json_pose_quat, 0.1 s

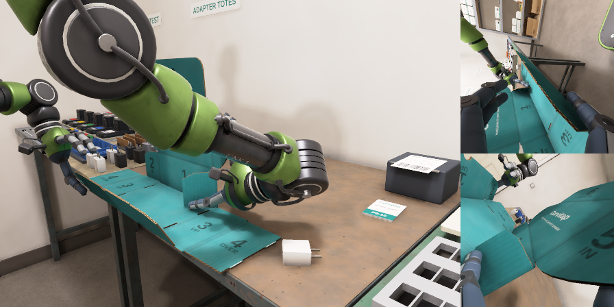R 504 -113 98, 16 98 12, 40 -18 90, 126, tips 0 -93 135, 12 105 127, -12 102 129. L 346 126 79, 9 -91 -40, -5 40 -92, 94, tips 0 56 146, 12 -54 147, -12 -54 147. Base. Camera 49 -602 299, 71 66 -26, 67 -74 -3
{"right": {"position": [0.504, -0.113, 0.098], "rotation": [0.100, -0.196, -0.633, -0.742], "gripper": 0.126, "thumb": [0.000, -0.093, 0.135], "index": [0.012, 0.105, 0.127], "middle": [-0.012, 0.102, 0.129]}, "left": {"position": [0.346, 0.126, 0.079], "rotation": [0.024, -0.043, 0.836, -0.547], "gripper": 0.094, "thumb": [0.000, 0.056, 0.146], "index": [0.012, -0.054, 0.147], "middle": [-0.012, -0.054, 0.147]}, "base": [0.000, 0.000, 0.000]}

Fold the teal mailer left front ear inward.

{"right": {"position": [0.503, -0.111, 0.091], "rotation": [0.094, -0.192, -0.638, -0.740], "thumb": [0.000, -0.110, 0.116], "index": [0.012, 0.103, 0.128], "middle": [-0.012, 0.103, 0.128]}, "left": {"position": [0.348, 0.148, 0.074], "rotation": [0.008, -0.011, 0.820, -0.573], "gripper": 0.095, "thumb": [0.000, 0.057, 0.146], "index": [0.012, -0.055, 0.146], "middle": [-0.012, -0.055, 0.146]}}
